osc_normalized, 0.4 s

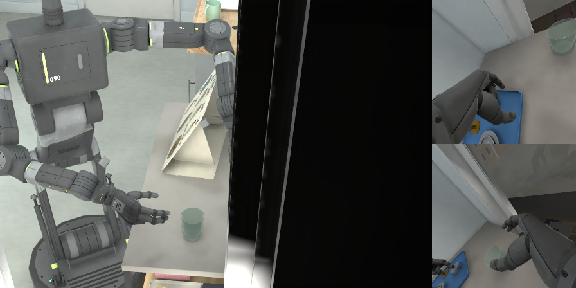R 614 99 168, 6 94 -34, 100 -7 0, 77, tips 15 1 124, 24 92 125, 7 93 125, -10 40 67, -21 39 60. L 521 420 113, 0 0 -100, -100 -1 0, 39, tips 15 -10 125, 15 -84 125, 6 -44 74, -10 -40 66, -21 -39 60. Base. Camera 1769 -350 1311, -70 38 -60, 46 89 3

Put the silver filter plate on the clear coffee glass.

[0.000, 0.000, 0.000, 0.000, 0.000, 0.000, -0.60, 0.000, 0.000, 0.000, 0.000, 0.000, 0.000, 0.000, 0.000, 0.000, 0.000, 0.000, 0.000, 0.000, 0.000, 0.000, -0.221, 0.519, -0.069, -0.002, 0.000, 0.165, 0.19, 0.000, 0.000, 0.000, 0.000, 0.000, 0.000, 0.000, 0.000, 0.000, 0.000, 0.000, 0.000, 0.000, 0.000, 0.000, 0.000, 0.000, 0.000]
